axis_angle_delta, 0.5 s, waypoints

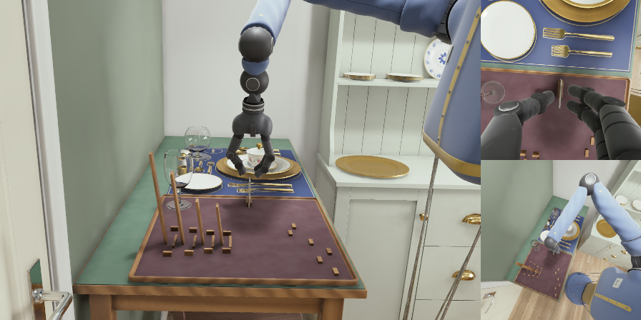R 635 -123 118, 3 -17 -98, -98 -19 0, 22, tips 0 -23 177, 15 22 178, -15 22 178. Base. Camera 474 1110 510, 15 -95 -28, -99 -16 3

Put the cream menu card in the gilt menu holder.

position: 0.0 -0.1 -2.8; rotation: 0.08 0.12 -0.99 0.5; gripper: 1.0; thumb: 0.0 0.8 0.0; index: 0.0 -0.7 0.0; middle: 0.0 -0.7 0.0
base: 0.0 0.0 0.0
